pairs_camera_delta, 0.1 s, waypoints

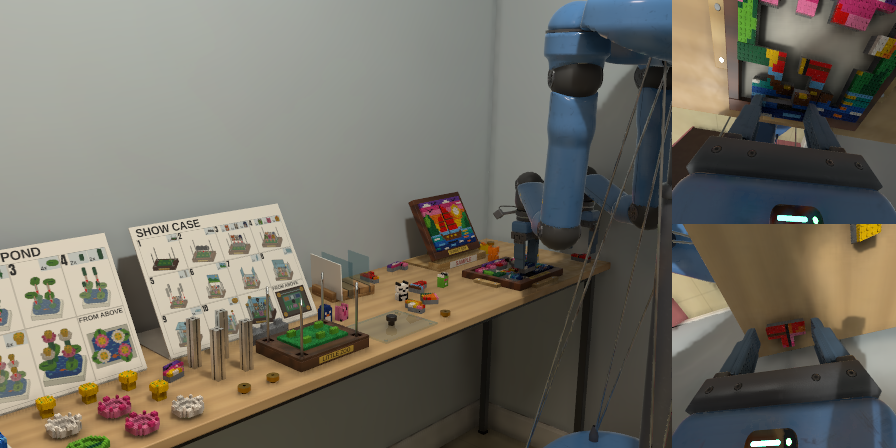R 778 74 2301, 0 98 20, -62 -16 77, 72. L 545 109 2073, 1 98 20, 70 -15 70, 59. Base. Camera 603, 0 -98 -21

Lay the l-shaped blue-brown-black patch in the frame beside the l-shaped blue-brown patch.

R: position x=+0 y=+3 z=+0 rotation rx=+0.3 ry=-0.4 rz=-0.4 | L: position x=+0 y=+3 z=+1 rotation rx=+0.0 ry=+0.7 rz=+0.3 grip=-8 | base forward=+0 left=-1 turn_left=+0.0
